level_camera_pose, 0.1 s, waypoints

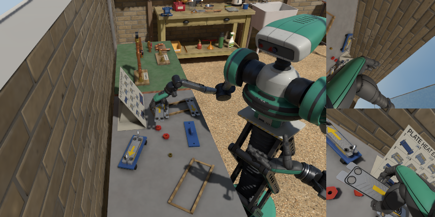R -42 890 1227, -1 100 -1, -100 -1 -1, 51, tips 15 13 124, 23 79 125, 6 79 125, -10 42 56, -22 42 51. L 337 580 596, -45 -77 46, 84 -54 -8, 96, tips 15 12 123, 21 -106 124, 4 -106 125, -13 -107 122, -28 -104 102. Base. Camera 1028, -1 58 81, 100 2 0
R490723557499600499400499499051t500500500i500500500m500500500r500500500l500500500 L584645399455423546584446492096t500500500i500500500m500500500r500500500l500500500 B500500500

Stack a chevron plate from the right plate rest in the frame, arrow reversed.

R476723535498600500400498508037t500513499i500495500m500493498r501499501 L584645399454424547583445492096
